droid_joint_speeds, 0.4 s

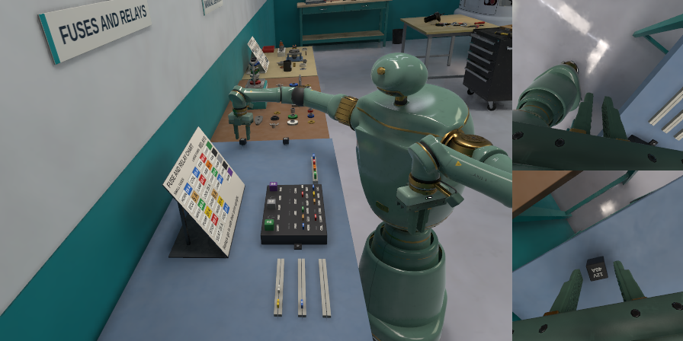R joints 132 95 -113 63 -131 114 -108, 346 -728 48, 0 0 -100, -64 77 0, 48. L joints 109 73 -71 133 158 -134 8, 373 300 152, 1 0 -100, 96 -26 1, 15. Torso joints 214. Base. Camera 1060 777 765, -40 -78 -48, -87 49 -8

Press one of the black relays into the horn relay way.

[-0.07, 0.00, -0.09, -0.01, 0.17, -0.19, 0.06, 0.66, 0.00, 0.00, 0.00, 0.00, 0.00, 0.00, 0.00, 0.86, 0.000, 0.000, 0.000, 0.000]
